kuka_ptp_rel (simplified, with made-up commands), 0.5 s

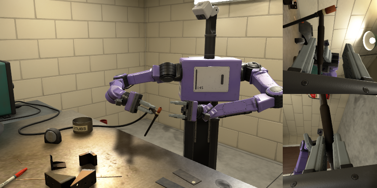R joints 129 110 49 111 131 71 -27, 443 -339 144, 41 88 -25, 15 -34 -93, 16. L joints 75 10 77 100 138 -46 39, 452 -239 149, 46 -86 21, -24 11 96, 50. Torso joints 751. Camera 1591 -329 479, -97 -5 -22, -5 100 -1

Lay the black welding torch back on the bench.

R: PTP_REL {A1 -5.64, A2 -2.32, A3 10.40, A4 0.65, A5 -19.07, A6 -4.83, A7 25.07}
R: GRIP(0.0)
L: PTP_REL {A1 5.51, A2 15.76, A3 -0.75, A4 15.78, A5 1.20, A6 1.18, A7 -0.08}
